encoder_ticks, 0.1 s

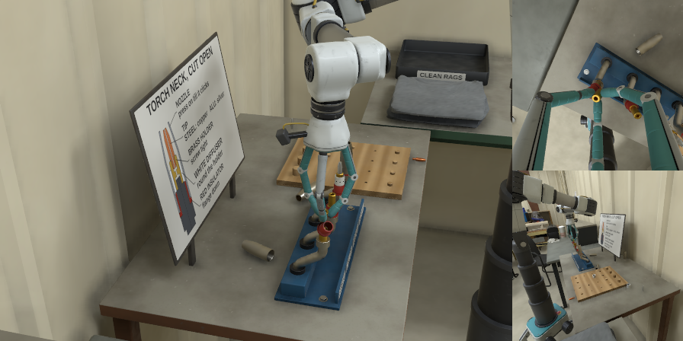R joints 70 23 -87 114 70 -93 -151, 467 28 183, 1 1 -100, -49 -87 -1, 10, tips 0 -12 199, 10 6 198, -9 6 199. Torso joints 502. Base. Camera 831 1052 869, -20 -86 -48, -97 24 -2
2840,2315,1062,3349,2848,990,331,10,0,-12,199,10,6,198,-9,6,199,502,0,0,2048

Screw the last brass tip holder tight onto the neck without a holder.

2838,2314,1061,3348,2846,994,332,0,0,-3,196,-1,-3,194,3,-4,194,502,0,0,2048
